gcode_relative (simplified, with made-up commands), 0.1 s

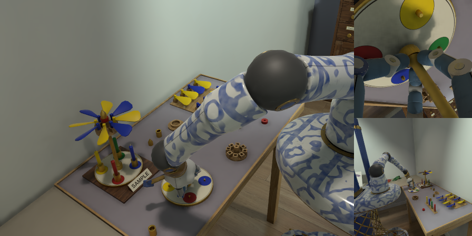R 398 282 36, 28 -43 -86, 46 -73 51, 12, tips 0 -13 141, 13 7 147, -9 10 146. Base. Camera -123 721 761, 62 -52 -59, -69 -71 -10

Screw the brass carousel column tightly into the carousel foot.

G91 G1 X0.0 Y0.0 Z0.0 A0.0 B0.0 C0.0 S37.0
